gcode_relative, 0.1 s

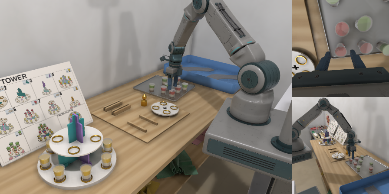R 500 -301 77, 0 -1 -100, -13 -99 1, 54. Camera 30 962 630, 41 -81 -43, -88 -47 6

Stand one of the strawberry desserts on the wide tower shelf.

G91 G1 X-1.3 Y-0.1 Z-8.1
